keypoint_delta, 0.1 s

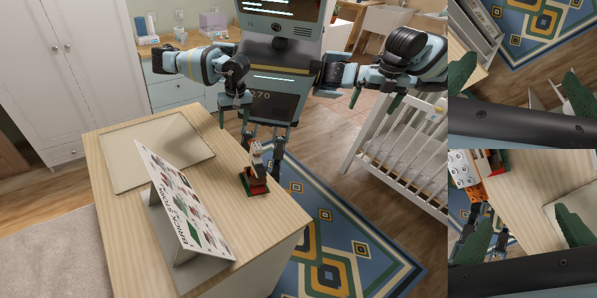R 43 485 677, 0 100 0, -97 0 -25, 80. L 504 397 657, 0 100 0, 97 0 -25, 110. Base. Camera 1583, 1 67 74, 100 -2 0

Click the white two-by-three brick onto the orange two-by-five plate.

R477497511499500502499500502 L500500500 B500500500
